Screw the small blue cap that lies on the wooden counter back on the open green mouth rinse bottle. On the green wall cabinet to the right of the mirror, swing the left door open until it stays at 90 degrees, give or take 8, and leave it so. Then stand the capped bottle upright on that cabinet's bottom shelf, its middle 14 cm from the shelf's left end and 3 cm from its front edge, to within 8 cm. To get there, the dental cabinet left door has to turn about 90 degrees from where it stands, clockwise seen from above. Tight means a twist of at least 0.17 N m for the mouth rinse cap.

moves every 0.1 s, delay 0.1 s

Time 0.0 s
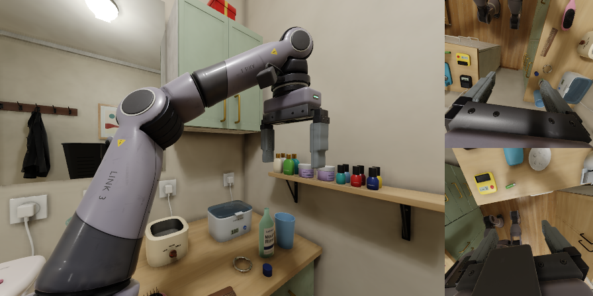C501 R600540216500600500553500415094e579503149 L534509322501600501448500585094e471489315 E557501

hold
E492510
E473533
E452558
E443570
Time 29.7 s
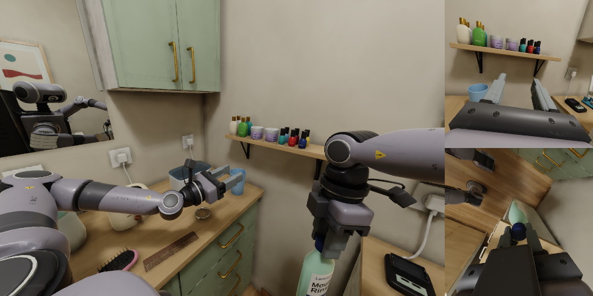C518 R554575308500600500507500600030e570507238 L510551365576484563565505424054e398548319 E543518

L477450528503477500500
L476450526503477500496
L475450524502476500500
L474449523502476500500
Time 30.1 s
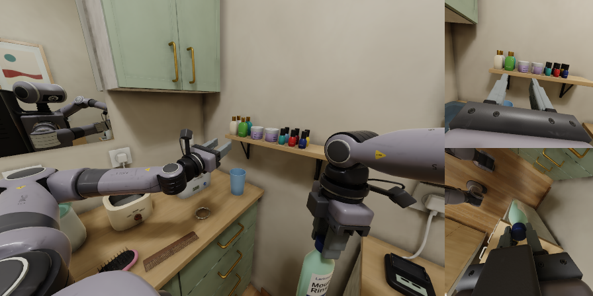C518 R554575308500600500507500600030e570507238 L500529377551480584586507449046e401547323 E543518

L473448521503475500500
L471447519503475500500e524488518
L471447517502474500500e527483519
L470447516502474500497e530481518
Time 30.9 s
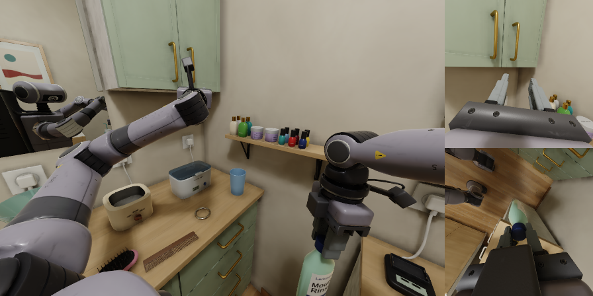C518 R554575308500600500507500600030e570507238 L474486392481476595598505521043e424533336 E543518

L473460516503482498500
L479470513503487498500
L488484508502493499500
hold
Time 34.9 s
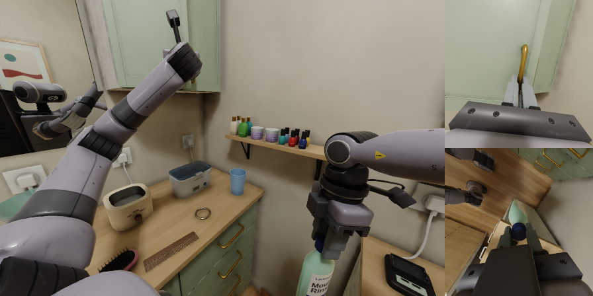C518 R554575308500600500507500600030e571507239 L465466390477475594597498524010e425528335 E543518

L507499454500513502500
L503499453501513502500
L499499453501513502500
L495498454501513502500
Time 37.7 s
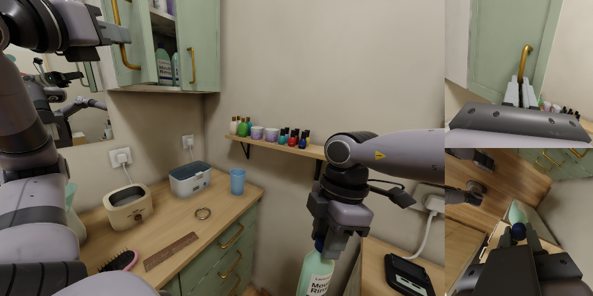C518 R554575308500600500507500600030e570507239 L447467345525476594597499474010e402538323 E543518

hold
hold
hold
hold
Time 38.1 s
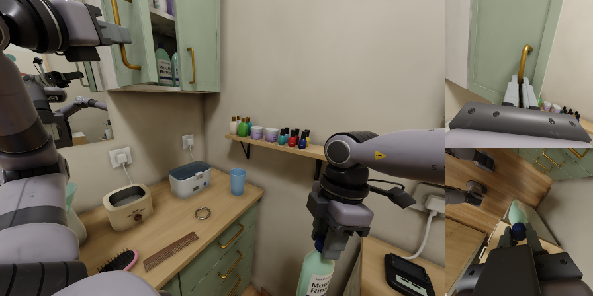C518 R554575308500600500507500600030e570507239 L447467345525476594597499474030e402538323 E543518

hold
L500500498
L499500490502501500500
L500499479
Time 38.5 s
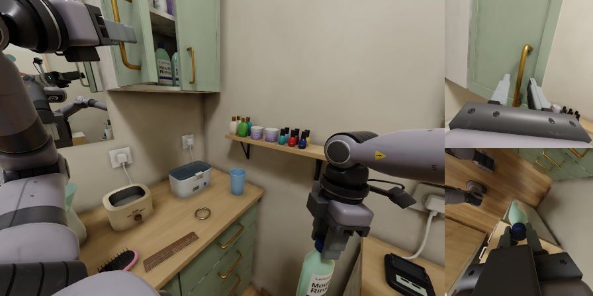C518 R554575308500600500507500600030e570507238 L447467344525475593596500474038e402538322 E543518

L503501472
L510502470
L521502471
L532501474501500501500
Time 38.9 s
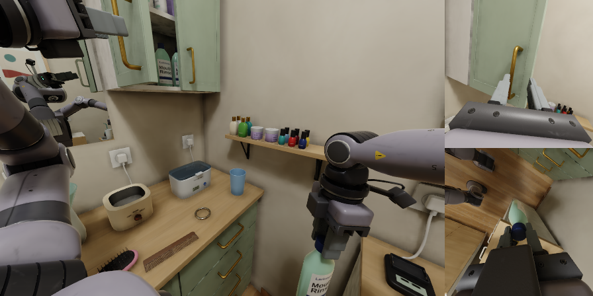C518 R554575308500600500507500600030e570507239 L451467332526474593596499473038e407530325 E543518

L543501484e525468508
L548502497501501500500e520476505
L551505511502504499500e517490506
L551508521503506499500e513503509
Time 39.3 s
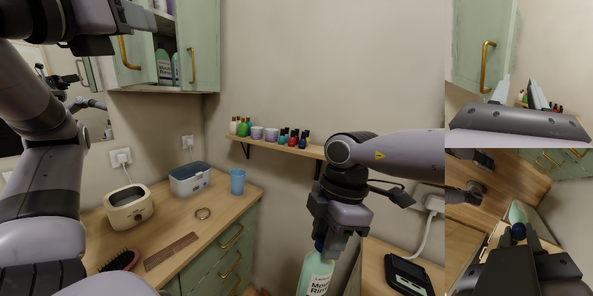C518 R554575308500600500507500600030e570507239 L470468329528472592596500471038e417520328 E543518

L550512529504507499500
L546515533505508498500
L541520536505510498500
L536525538505510498504
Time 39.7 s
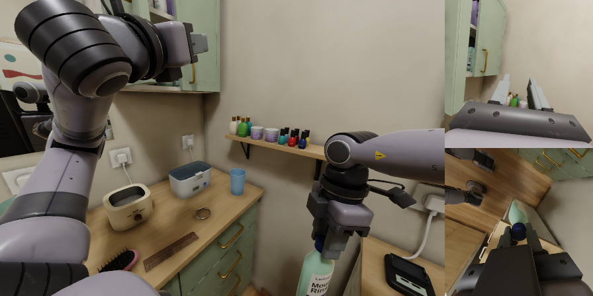C518 R554575308500600500507500600030e570507238 L490474342537466586592500460038e418528332 E543518

L530529538504511498500
L526533537503511498510
L520539534502511498500
L517544532502511497505
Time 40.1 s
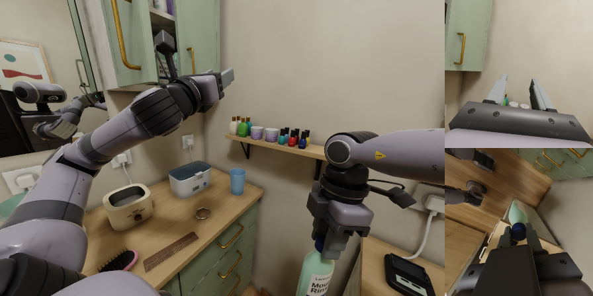C518 R554575308500600500507500600030e570507238 L502488358549460578585500447048e411540330 E543518

L512548527501512497500
L509551521501512498506
L506553514500511498500
L505554507499511497505
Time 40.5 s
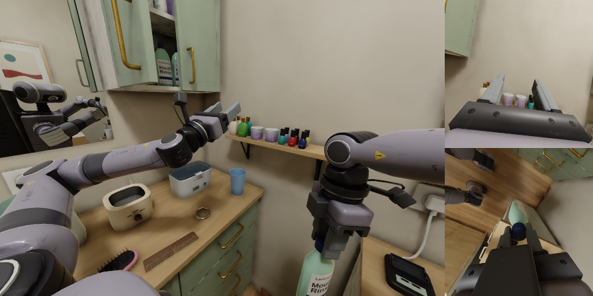C518 R554575308500600500507500600030e570507238 L507509367560458568575498433059e403546325 E543518

L503554499499510497500
L502554493499510498506
L503553485499510498500
L505552478498509497505
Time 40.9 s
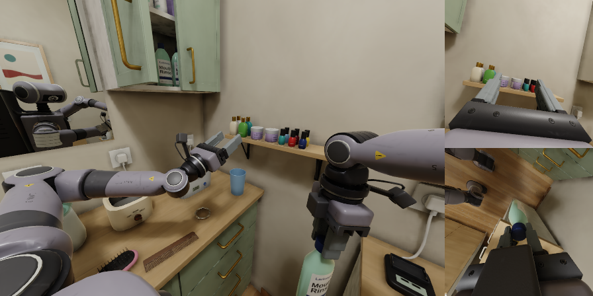C518 R554575308500600500507500600030e570507238 L508532365568457559564495423070e400547322 E543518

L508549470499509498500
L510547465500509498503
L512543461500508499500
L515540458500507499500e520513518
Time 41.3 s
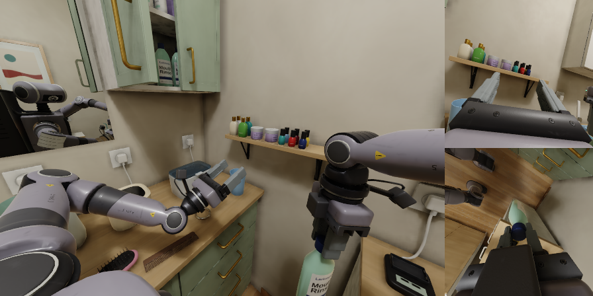C518 R554575308500600500507500600030e570507238 L512552351574456551553492416078e404551325 E543518

L518536455501507499500e529516521
L521532453502508500500
L524530452502508500500
L526528452503508500500
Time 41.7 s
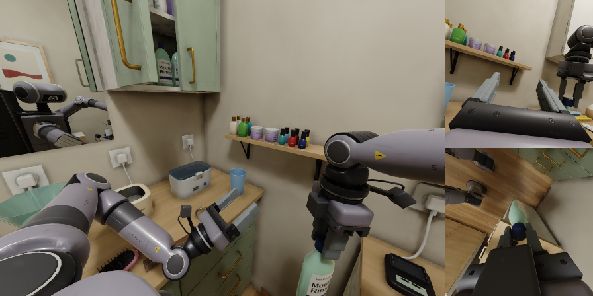C518 R554575308500600500507500600030e570507238 L520567332578454542544493411078e418560333 E543518

L529526452503508500500
L531526454504508501500e547531508
L533527457504508501500e548530504
L534528461504509500500e546529499
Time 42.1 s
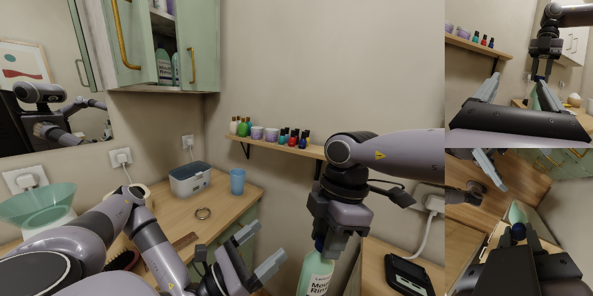C518 R554575308500600500507500600030e570507239 L533578313582453531534497406078e438573337 E543518

L530526469503508500500e538524496
L524522479502507500500
L514513489
L505505496501502500500
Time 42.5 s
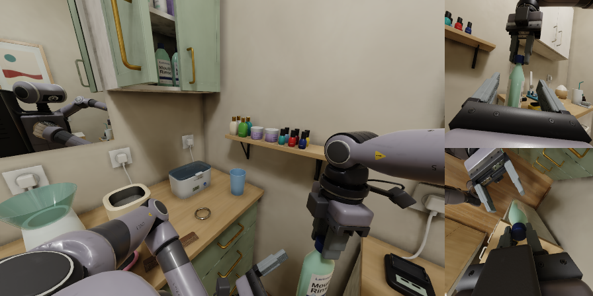C518 R554575308500600500507500600030e570507238 L543587303584451522525500403078e450581335 E543518

L501501500
L500500501
hold
hold
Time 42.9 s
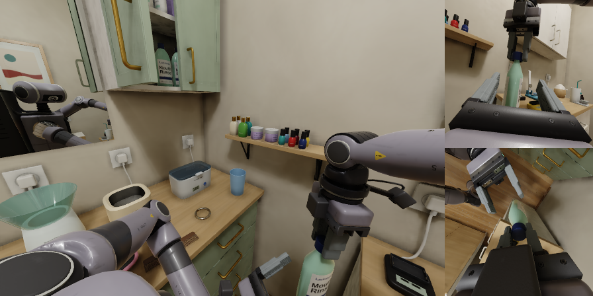C518 R554575308500600500507500600030e570507239 L543587303585451521525501403078e450581335 E543518

L499500500
L498500500
hold
hold
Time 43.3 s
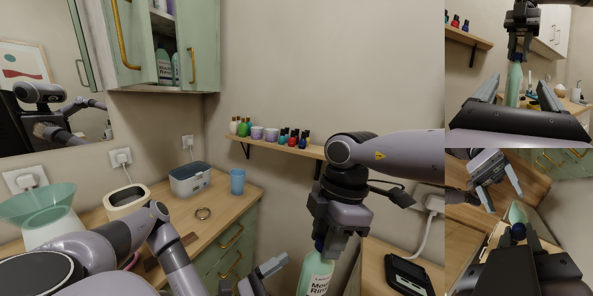C518 R554575308500600500507500600030e570507239 L543587303585451521525501403078e450581335 E543518

hold
L505500503499500501500
L511501506
L517502508499500501500
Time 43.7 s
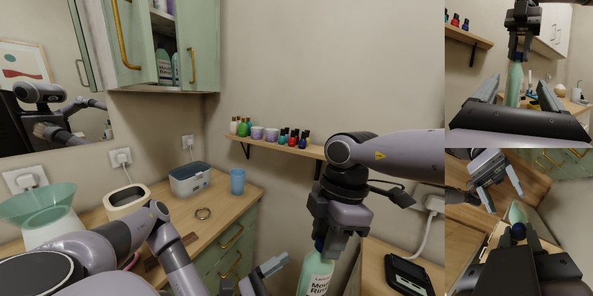C518 R554575308500600500507500600030e570507239 L545588304585452521525500403078e451581335 E543518

L519503509
L520502508500500501500
L519501506500500501500
L515500504
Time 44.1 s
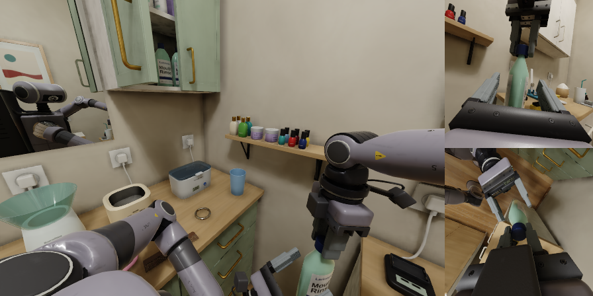C518 R554575308500600500507500600030e570507239 L553588307586453522525500403078e456581335 E543518

L511500503e510498501
L506500502
hold
hold
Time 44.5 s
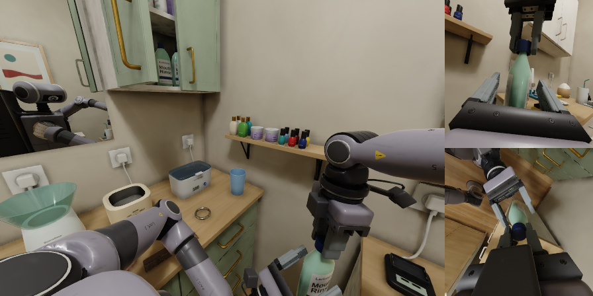C518 R554575308500600500507500600030e570507238 L556588308586453522524500403078e458581335 E543518

L500499500500500500493
hold
hold
L499500500
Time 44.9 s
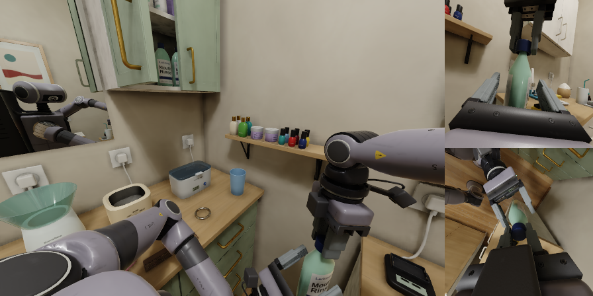C518 R554575308500600500507500600030e570507238 L556588308586453522524500403076e458581335 E543518

hold
L500500500500500500493
L500500499
L500500499500500500493
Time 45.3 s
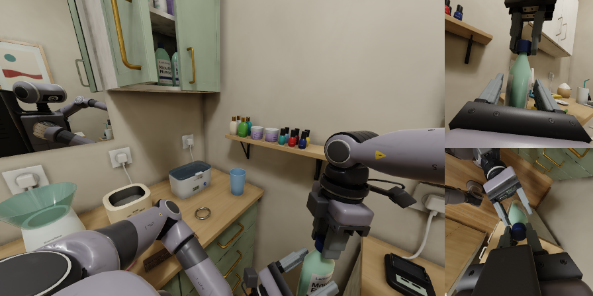C518 R554575308500600500507500600030e570507238 L556588308586453522525500403064e458581335 E543518

hold
L500500500500500500493
hold
L500500500500500500493
